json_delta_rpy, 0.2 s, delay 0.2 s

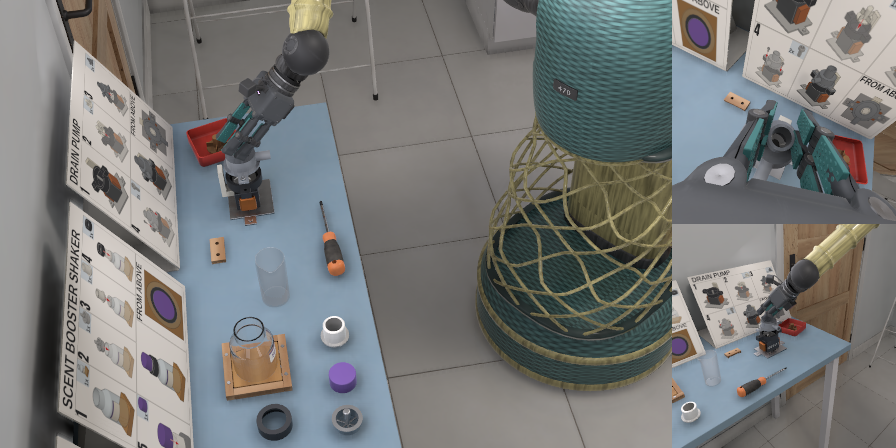R 818 -318 160, 65 -27 -72, -39 -92 -1, 30. Camera 1584 916 1433, -43 -53 -73, -73 68 -6

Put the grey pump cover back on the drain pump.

{"arm": {"position": {"x": 0.4, "y": -0.2, "z": -6.6}, "grip": 0.00}}
